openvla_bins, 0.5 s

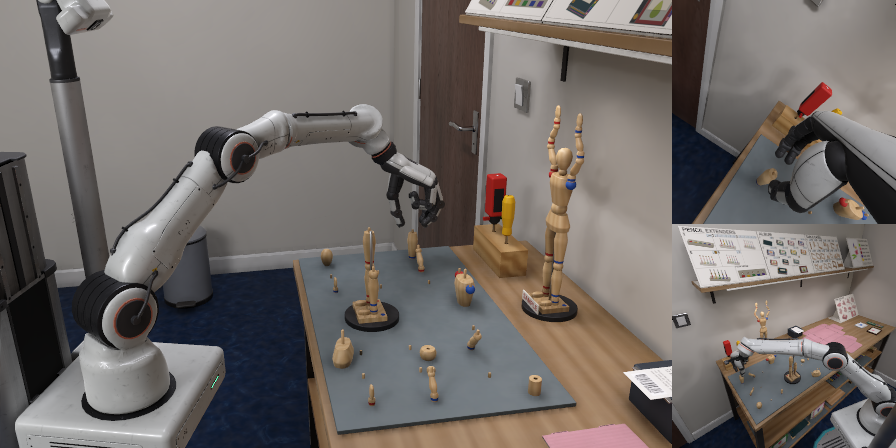R 200 -13 1656, 2 94 35, 99 -7 13, 40, tips 21 36 177, 34 97 178, 8 97 178, -14 57 94, -30 56 85. Camera 697, -3 -94 -35

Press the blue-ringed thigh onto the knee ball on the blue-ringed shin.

129 150 136 128 128 128 75 128 128 128 128 128 128 128 128 128 128 128 128 128 128 128
